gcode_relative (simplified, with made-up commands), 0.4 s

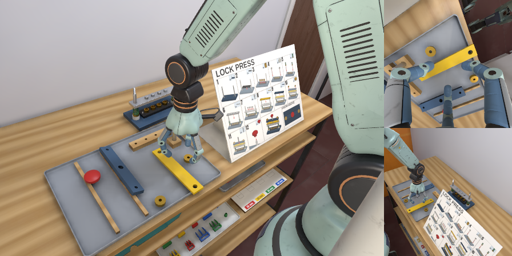R 365 95 96, -5 0 -100, -55 84 2, 62, tips 0 -39 147, 34 19 146, -34 19 146. Base. Camera -29 428 612, 57 -52 -64, -61 -79 9

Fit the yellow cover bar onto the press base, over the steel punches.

G91 G1 X13.1 Y-1.0 Z-23.3 A1.5 B0.2 C23.8 S62.4
